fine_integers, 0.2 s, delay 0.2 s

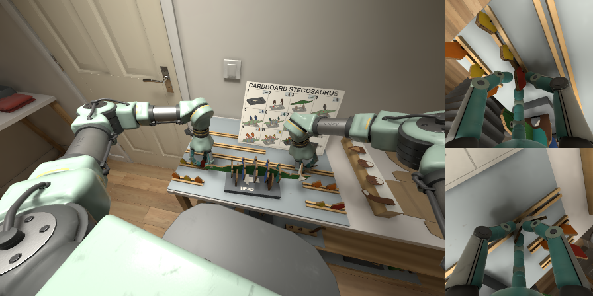R 577 -174 44, 8 -42 -90, -79 -58 20, 14, tips 0 -15 146, 14 8 146, -13 8 147. L 432 241 60, -13 -2 -99, 98 14 -14, 24, tips 0 21 147, 17 -10 146, -17 -10 146. Base. Camera 101 29 585, 62 23 -75, 35 -94 0
57734,-17447,4434,24896,-11909,3667,1426,0,-1460,14641,1358,796,14637,-1303,752,14673,43171,24142,5993,-19948,-23040,1564,2433,0,2057,14662,1744,-1047,14643,-1694,-983,14626,0,0,0

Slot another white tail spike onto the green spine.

57659,-17421,4429,24882,-11918,3625,0,0,-494,14352,330,175,14254,-159,110,14195,43179,24153,5989,-19948,-23039,1562,2459,0,2064,14661,1758,-1044,14639,-1644,-956,14626,-3,2,-2
